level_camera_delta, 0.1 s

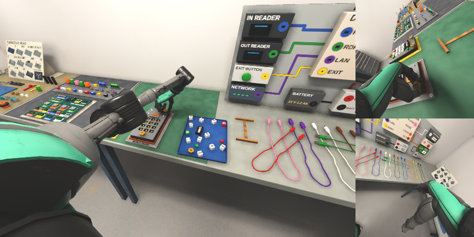R 478 143 -78, -1 100 0, 79 1 61, 96, tips 15 -12 123, 21 106 124, 4 106 125, -13 107 122, -28 104 102. L -78 455 620, 1 100 1, 100 -1 -9, 17, tips 15 -30 124, 24 -61 126, 6 -63 126, -10 -40 66, -22 -39 60. Base. Camera 505, -2 64 77, 100 3 0

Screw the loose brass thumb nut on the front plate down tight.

R500500500 L500502499499526500483t503473489i497513495m499512494r500500497l501500497 B500500500
